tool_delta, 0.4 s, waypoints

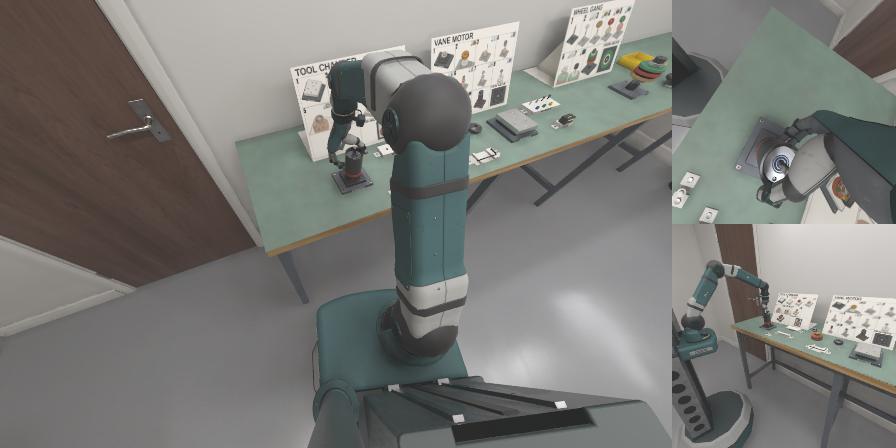R 55 519 569, 60 80 6, -79 60 -9, 70, tips 16 4 124, 24 89 125, 6 90 125. Base. Camera 1483, 0 85 52, 100 0 0

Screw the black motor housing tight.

R497499501500563584485t501517499i499492500m500491499 B500500500
